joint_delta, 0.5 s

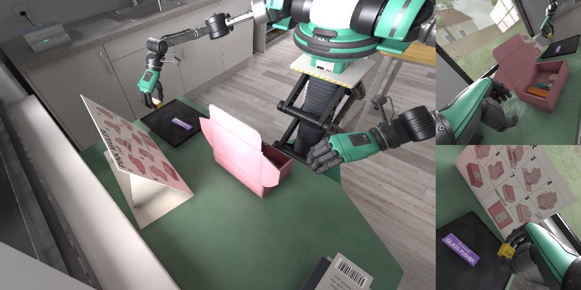R joints 65 54 -48 72 66 -66 -6, 627 -399 125, -9 -10 -99, 96 24 -11, 23, tips 15 27 124, 21 66 125, 4 65 125, -13 64 122, -27 62 109. L joints 49 87 -56 116 115 -22 -30, 491 248 151, 21 -33 -92, -75 54 -37, 40, tips 15 -19 124, 21 -74 126, 4 -74 125, -13 -75 121, -28 -76 109. Torso joints 229. Base. Camera 934 382 643, -43 -56 -71, -73 67 -9

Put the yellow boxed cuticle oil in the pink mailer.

R458540487706572484450485t500516495i500491498m500496499r500498500l500500500 L500501500501500500501500t500500500l500501500 B500500500
